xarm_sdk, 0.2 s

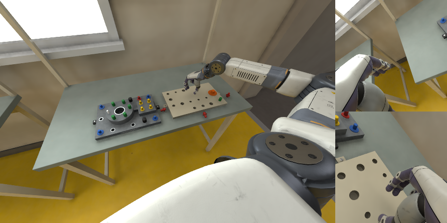R 521 -412 103, 0 0 -100, 97 26 0, 43, tips 15 18 124, 24 76 126, 6 76 125, -10 40 66, -21 39 59. L 373 399 325, 0 0 -100, -100 0 0, 96, tips 15 12 123, 21 -106 124, 4 -106 125, -13 -107 122, -28 -104 102. Base. Head -28 50. Camera 117 -36 541, 56 -30 -77, -47 -88 0
right.set_servo_cartesian([521.3, -411.6, 103.0, 179.9, 0.0, 104.8])
right.set_gripper_position(382)
right.move_thumb(15.2, 17.8, 124.3)
right.move_index(23.7, 75.8, 125.7)
right.move_middle(5.8, 76.0, 125.3)
right.move_ring(-9.9, 40.1, 66.1)
right.move_little(-21.1, 39.3, 59.5)
left.set_servo_cartesian([372.6, 399.0, 324.8, -180.0, -0.1, -90.1])
left.set_gripper_position(850)
left.move_thumb(15.0, 12.0, 123.1)
left.move_index(21.1, -105.6, 124.2)
left.move_middle(4.0, -106.2, 125.3)
left.move_ring(-12.6, -106.9, 121.5)
left.move_little(-28.2, -104.4, 102.2)
base.move(0.0, 0.0, 0.0)
head.move(-28.2, 50.2)

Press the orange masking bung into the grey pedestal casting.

right.set_servo_cartesian([515.3, -471.1, 99.5, 179.9, 0.1, 104.8])
right.set_gripper_position(385)
right.move_thumb(15.3, 17.9, 124.3)
right.move_index(24.0, 76.6, 125.1)
right.move_middle(5.8, 76.5, 125.3)
right.move_ring(-9.9, 40.2, 66.0)
right.move_little(-21.5, 39.3, 58.7)
left.set_servo_cartesian([372.8, 399.0, 324.6, -180.0, 0.0, -90.1])
base.move(0.1, 0.2, 0.0)
head.move(-28.2, 50.1)
